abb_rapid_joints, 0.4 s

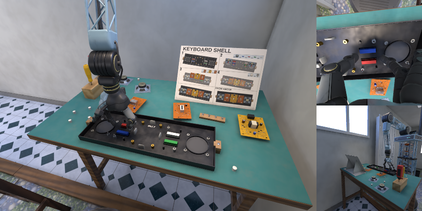R joints -6 76 -7 124 -18 -22 -73, 436 -13 56, 0 0 -100, -7 100 0, 60, tips 0 -42 176, 30 121 160, 0 41 178, -30 121 160. Torso joints 909. Base. Camera 87 -413 523, 69 41 -60, 48 -88 -4
MoveAbsJ [-6.1,76.3,-6.8,124.5,-17.9,-21.8,-73.0], vmax, fine, tool0;
g_MoveTo 59.7;
Set_thumb [0.0,-42.5,175.9];
Set_index [30.3,121.3,159.7];
Set_middle [0.0,40.5,178.1];
Set_ring [-30.3,121.3,159.7];
Set_torso [909.4];
Set_base [0.0,0.0,0.0];

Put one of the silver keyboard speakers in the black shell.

MoveAbsJ [-8.0,70.8,-3.5,119.5,-17.0,-11.0,-69.7], vmax, fine, tool0;
g_MoveTo 60.6;
Set_thumb [0.0,-42.4,176.0];
Set_index [30.3,123.6,157.8];
Set_middle [0.0,41.4,178.1];
Set_ring [-30.3,123.6,157.8];
